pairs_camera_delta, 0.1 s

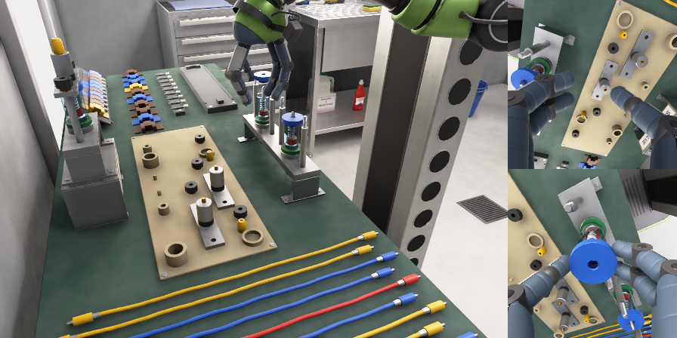R 22 -224 890, 1 85 53, 100 -2 0, 38, tips 0 -28 145, 12 27 147, -12 26 146. L 10 -132 651, 1 85 53, -81 32 -48, 36, tips 0 27 145, 12 -26 147, -12 -26 146. Base. Camera 478, -2 -85 -53

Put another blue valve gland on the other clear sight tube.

R: position x=+0 y=+5 z=+3 rotation rx=-0.5 ry=+0.1 rz=-0.1 grip=-14 thumb thumb_x=+0 thumb_y=+8 thumb_z=-2 index index_x=+0 index_y=-8 index_z=-2 middle middle_x=+0 middle_y=-7 middle_z=-2 | L: position x=+0 y=+0 z=+0 grip=-1 thumb thumb_x=+0 thumb_y=+0 thumb_z=+0 index index_x=+0 index_y=+0 index_z=+0 middle middle_x=+0 middle_y=+0 middle_z=+0 | base forward=+0 left=+0 turn_left=+0.0
